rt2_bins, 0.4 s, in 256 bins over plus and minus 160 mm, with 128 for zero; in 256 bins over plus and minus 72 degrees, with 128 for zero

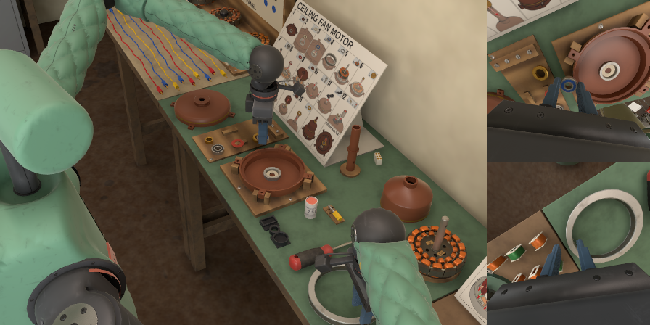R 548 -294 56, 0 0 -100, 27 96 0, 31. L 634 243 76, 0 1 -100, -56 -83 -1, 31. Camera 59 -757 963, 35 68 -65, 89 -46 -1

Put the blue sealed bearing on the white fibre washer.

0 128 127 128 128 128 128 183 114 74 131 129 128 112 194
